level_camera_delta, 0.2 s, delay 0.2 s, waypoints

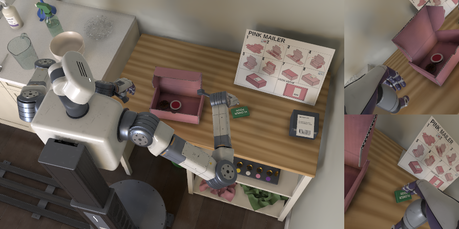R 147 1484 932, -3 100 -9, 52 9 85, 96, tips 15 -12 123, 21 105 125, 4 106 126, -12 107 122, -28 105 102. L -303 1435 1005, 6 99 9, -54 10 -84, 21, tips 15 -29 124, 21 -65 125, 4 -65 126, -13 -65 121, -28 -68 109. Base. Camera 2399, -6 85 52, 100 7 0

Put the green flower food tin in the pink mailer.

R529506518502535497500t500500500i500501500m500500500r500499500l500500500 L500500500500500500499t500500501i499499501m500500500r500500500l500500500 B500500500
